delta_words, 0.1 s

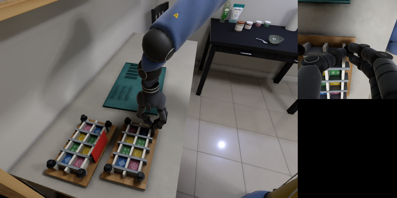R 33 546 414, 8 100 -4, 97 -9 -23, 4, tips 0 -13 177, 15 11 178, -15 14 179. Base. Camera 623, 2 70 71, 100 -3 0

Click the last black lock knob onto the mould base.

R away 1 close 4t500505498i500498498m500496498 B500500500
